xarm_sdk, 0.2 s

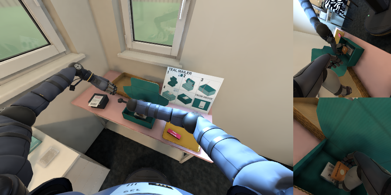R 558 65 837, 0 0 -100, 93 -36 0, 53, tips 15 13 125, 21 81 126, 4 81 125, -12 81 122, -27 78 109. L 617 286 982, 47 -17 -87, 48 87 9, 76, tips 15 -2 124, 21 -92 126, 4 -92 125, -12 -93 122, -27 -94 107. Base. Head 2 48. Camera 129 3 1461, 67 2 -74, 3 -100 0
right.set_servo_cartesian([557.8, 65.1, 837.1, -180.0, 0.3, 69.1])
right.set_gripper_position(473)
right.move_thumb(14.6, 12.5, 124.7)
right.move_index(21.2, 80.7, 125.6)
right.move_middle(4.1, 81.0, 125.2)
right.move_ring(-12.4, 81.0, 121.8)
right.move_little(-27.5, 77.7, 109.2)
left.set_servo_cartesian([617.2, 286.2, 982.2, 174.2, 29.3, 148.2])
left.set_gripper_position(670)
left.move_thumb(15.1, -1.6, 124.2)
left.move_index(21.0, -92.3, 125.5)
left.move_middle(4.0, -92.2, 125.3)
left.move_ring(-12.4, -93.0, 121.6)
left.move_little(-27.3, -93.8, 107.3)
base.move(0.0, 0.0, 0.0)
head.move(2.0, 48.0)

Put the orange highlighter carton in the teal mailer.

right.set_servo_cartesian([557.8, 64.9, 812.5, -180.1, 0.1, 69.1])
right.set_gripper_position(343)
right.move_thumb(14.4, 27.6, 123.2)
right.move_index(21.1, 72.8, 125.1)
right.move_middle(4.1, 76.3, 124.4)
right.move_ring(-12.7, 79.1, 121.3)
right.move_little(-27.4, 77.6, 109.2)
left.set_servo_cartesian([617.1, 286.3, 982.3, 174.2, 29.3, 148.2])
left.set_gripper_position(674)
left.move_thumb(15.2, -1.7, 124.0)
left.move_index(21.0, -92.6, 125.1)
left.move_middle(4.0, -92.0, 125.3)
left.move_ring(-12.5, -93.2, 121.6)
left.move_little(-27.2, -93.8, 107.3)
head.move(2.1, 48.0)
